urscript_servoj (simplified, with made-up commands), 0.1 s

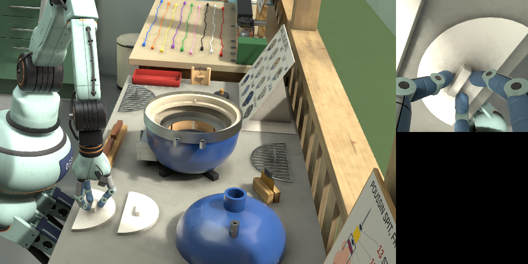R joints 60 23 115 16 38 108, 198 -381 30, 0 0 -100, -100 0 0, 25, tips 0 -21 146, 17 10 146, -18 10 146. Torso joints 160. Base. Camera 482 -1634 901, -1 89 -46, 100 5 6
servoj([1.0478, 0.3970, 2.0070, 0.2842, 0.6582, 1.8764])
rq_move(210)
set_thumb([0.000, -0.021, 0.146])
set_index([0.017, 0.010, 0.146])
set_middle([-0.018, 0.010, 0.146])
set_torso([0.160])
set_base([0.000, 0.000, 0.0000])

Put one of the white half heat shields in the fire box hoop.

servoj([1.0455, 0.4091, 2.0106, 0.2912, 0.6410, 1.8711])
rq_move(208)
set_thumb([0.000, -0.022, 0.147])
set_index([0.019, 0.011, 0.147])
set_middle([-0.019, 0.011, 0.147])
